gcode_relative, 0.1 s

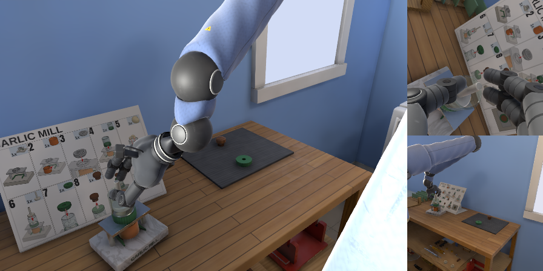R 607 308 194, 57 53 -63, 81 -27 51, 24, tips 0 -24 177, 15 22 178, -15 23 178. Base. Camera 22 327 583, 82 -34 -45, -41 -91 -5

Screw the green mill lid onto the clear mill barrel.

G91 G1 X-1.8 Y-2.2 Z6.9 A0.0 B0.0 C0.0 S54.9
M100 (thumb) 0.0 -8.4 0.1
M100 (index) 0.0 8.2 0.2
M100 (middle) 0.0 8.2 0.0
